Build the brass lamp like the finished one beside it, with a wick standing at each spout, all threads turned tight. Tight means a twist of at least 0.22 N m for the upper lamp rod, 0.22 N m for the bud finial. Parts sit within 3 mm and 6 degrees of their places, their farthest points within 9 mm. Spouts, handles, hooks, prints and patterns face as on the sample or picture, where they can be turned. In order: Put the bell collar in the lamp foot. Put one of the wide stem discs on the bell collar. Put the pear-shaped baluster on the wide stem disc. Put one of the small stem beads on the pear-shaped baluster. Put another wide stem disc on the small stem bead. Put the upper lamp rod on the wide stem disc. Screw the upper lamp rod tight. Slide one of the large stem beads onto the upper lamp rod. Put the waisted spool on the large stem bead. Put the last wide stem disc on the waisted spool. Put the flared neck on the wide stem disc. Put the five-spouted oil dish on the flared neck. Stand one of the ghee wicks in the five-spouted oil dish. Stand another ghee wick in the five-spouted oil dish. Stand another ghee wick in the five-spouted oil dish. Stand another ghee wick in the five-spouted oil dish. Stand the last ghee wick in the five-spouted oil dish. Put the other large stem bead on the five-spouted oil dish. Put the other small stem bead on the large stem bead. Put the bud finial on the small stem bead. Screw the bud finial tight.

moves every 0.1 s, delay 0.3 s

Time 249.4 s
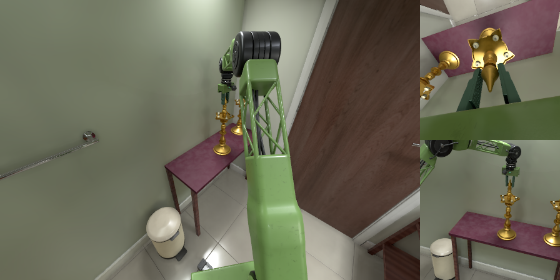C535 R525598497500600500427500431031e534511384 E491535

R500500501500514500500
hold
hold
R500500500500500500500
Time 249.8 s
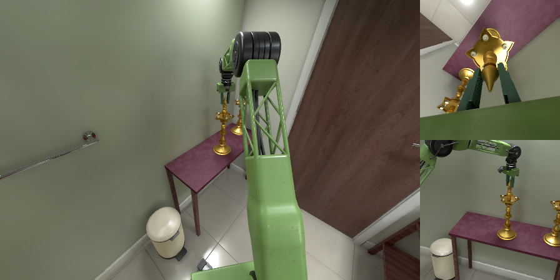C535 R525598497500600500404500473031e533511385 E491535

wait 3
R500500501500499500509
R500500501500495500500
R500500501500482500500
R500500500500468500500
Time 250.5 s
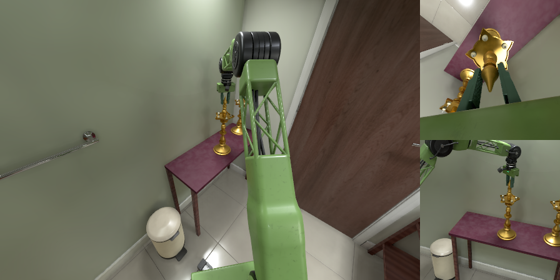C535 R525598497500600500403500474031e533511385 E491535

R500500500500461500500
R500500500500460500500
R500499500500459500500
R500500500500459500500
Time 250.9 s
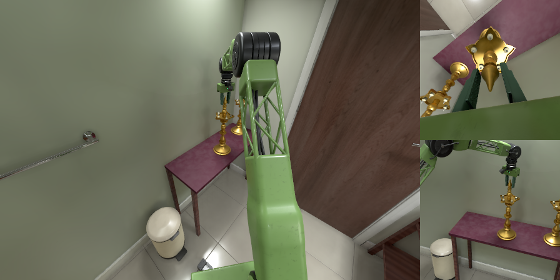C535 R525599497500600500418500443040e533511385 E491535

R500500500500459500500
R500500500500459500500
R500500500500460500500
R500500500500460500500
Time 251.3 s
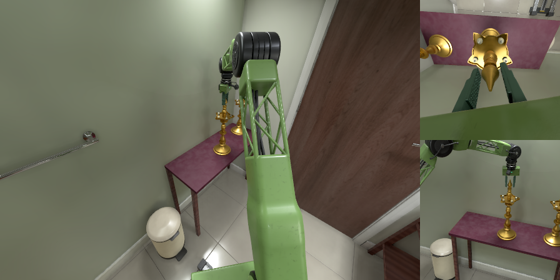C535 R525599497500600500467500406040e533511385 E491535

R500500500500459500500
R500500500500459500500
R500500500500459500500
R500500500500459500500
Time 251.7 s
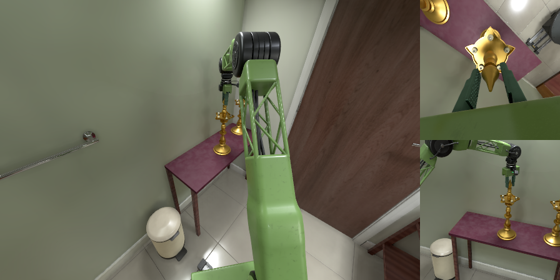C535 R525598497500600500528500404040e533511385 E491535

R500500499500460500500
R500500500500460500500
R500500500499459500500
R500500500499459500500
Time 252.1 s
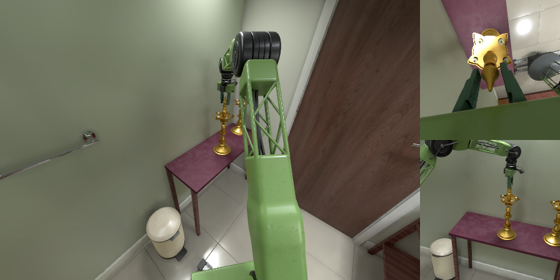C535 R525598497500600501579500439040e533511384 E491535

R500500500500459500500
R500500500500459500500
R500500500500459500500
R500500500500460500500
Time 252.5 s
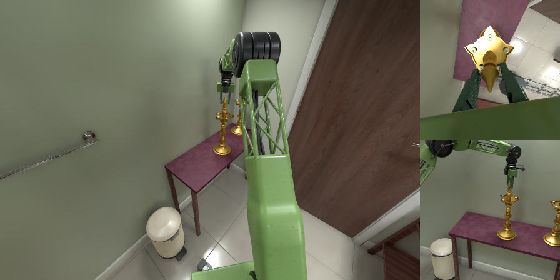C535 R525598497500600500600500496040e533511385 E491535

R500499500500460500500
R500500500500459500500
R500501500500459500500
R500500500500459500500
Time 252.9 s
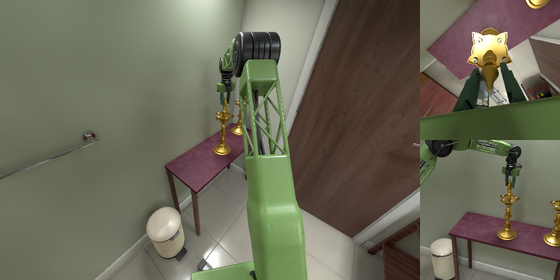C535 R525598497500600500583500555040e533511385 E491535

R500500500500459500500
R500500500500460500500
R500500500500460500500
R500500500500459500500
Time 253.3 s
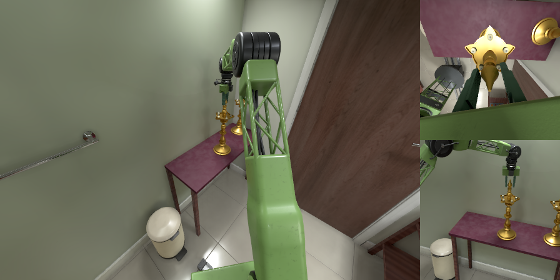C535 R525599497500600500535500594040e533511385 E491535

R500500500500459500500
R500500500500459500500
R500500500500459500500
R500500500500459500500
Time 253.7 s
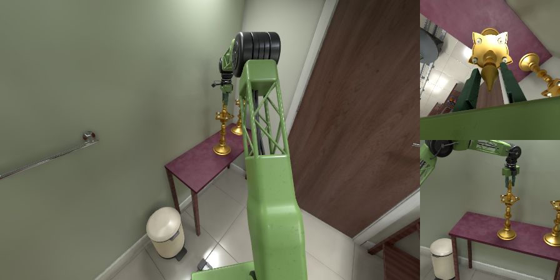C535 R525598497500600500474500596040e533511385 E491535

R500500500500460500500
R500500500500460500500
R500500500500459500500
R500500500500464500500
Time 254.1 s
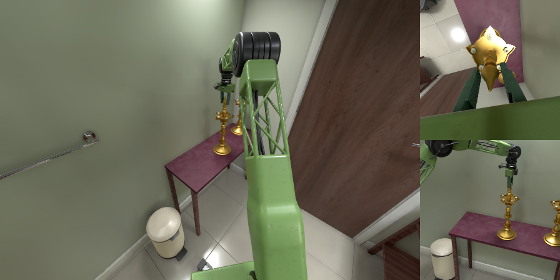C535 R525598497500600500422500563040e533511385 E491535

R500500500500480500500
hold
hold
hold
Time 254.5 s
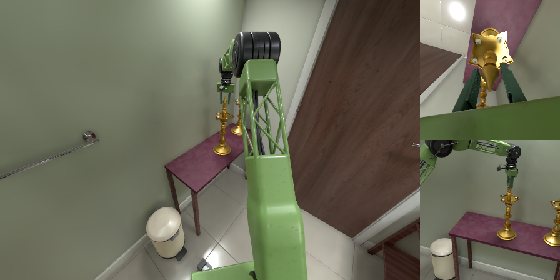C535 R525599497500600500401500513040e533511385 E491535

R500500500500500500489
hold
hold
hold
R500500500500505500500
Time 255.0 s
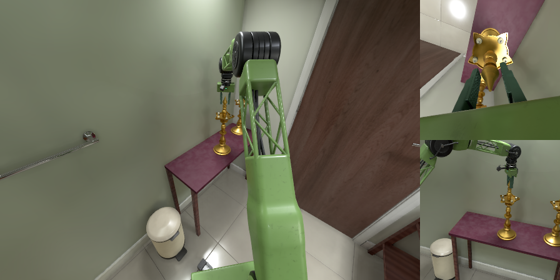C535 R525598497500600500401500511040e533511384 E491535

R500500500500521500500
R500500500500535500500
R500500500500540500500
R500500500500541500500
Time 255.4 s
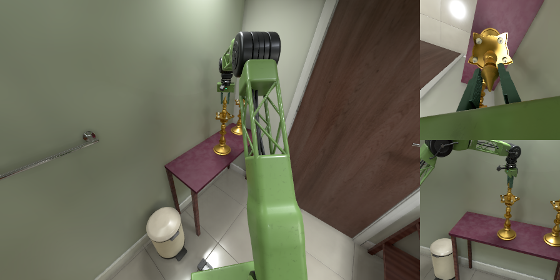C535 R525598497500600500401500514031e533511384 E491535

R500500500500541500500
R500500500500541500500
R500500500500541500500
R500500500500540500500
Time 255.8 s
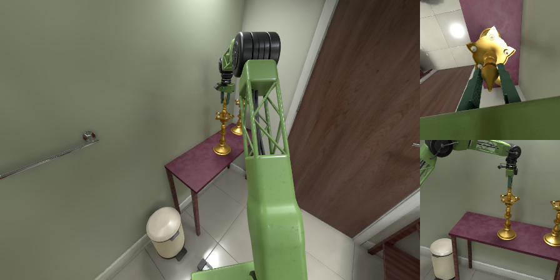C535 R525598497500600500424500566031e533511385 E491535

R500500500500540500500
R500500500500541500500
R500500500500541500500
R500500500500541500500
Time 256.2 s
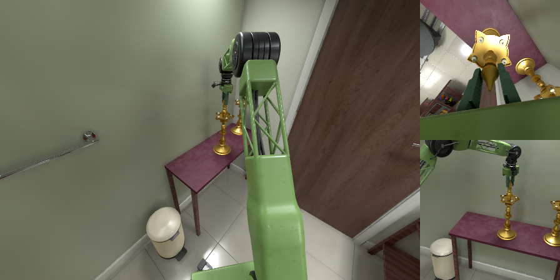C535 R525598497500600500477500597031e533511385 E491535

R500500500500541500500
R500500500500541500500
R500500500500541500500
R500500500500541500500
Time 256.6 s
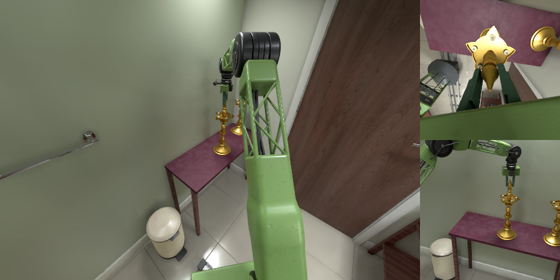C535 R525599497500600500538500592031e533511385 E491535

R500500500500540500500
R500500500500540500500
R500500500500541500500
R500500500500541500500
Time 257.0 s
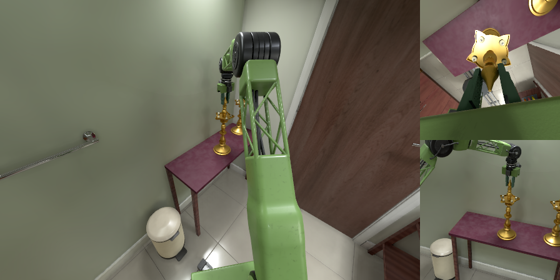C535 R525599497500600500585500552031e533511385 E491535

R500500500500541500500
R500500500500541500500
R500500500500541500500
R500500500500541500500
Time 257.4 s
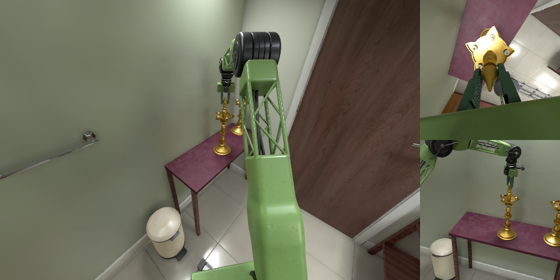C535 R525599497500600500600500493031e534511385 E491535

R500500500500541500500
R500500500500540500500
R500500500500540500500
R500500500500541500500
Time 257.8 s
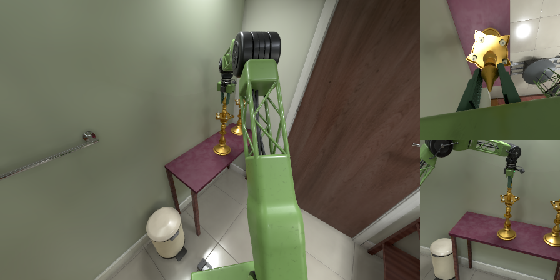C535 R525599497500600500577500436031e534511384 E491535

R500500500500541500500
R500500500500541500500
R500500500500541500500
R500500500500541500500
